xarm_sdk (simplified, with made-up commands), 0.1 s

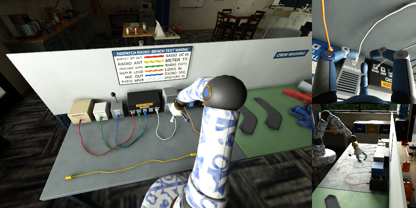R 580 -91 85, 37 -3 -93, 11 99 2, 31, tips 0 -24 132, 20 12 133, -20 12 133. Base. Head -10 42. Camera 22 137 721, 73 -13 -67, -17 -99 0
arm.set_servo_cartesian([580.3, -90.6, 84.6, 179.0, 21.6, 173.2])
arm.set_gripper_position(187)
arm.move_thumb(0.0, -23.8, 132.5)
arm.move_index(20.4, 11.8, 132.6)
arm.move_middle(-20.3, 11.9, 132.7)
base.move(0.0, 0.0, 0.0)
head.move(-9.9, 42.1)

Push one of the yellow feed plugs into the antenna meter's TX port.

arm.set_servo_cartesian([520.5, -101.4, 93.0, 178.5, 16.5, 155.1])
arm.move_thumb(0.0, -23.5, 132.5)
arm.move_index(20.6, 11.8, 132.6)
arm.move_middle(-20.3, 11.8, 132.7)
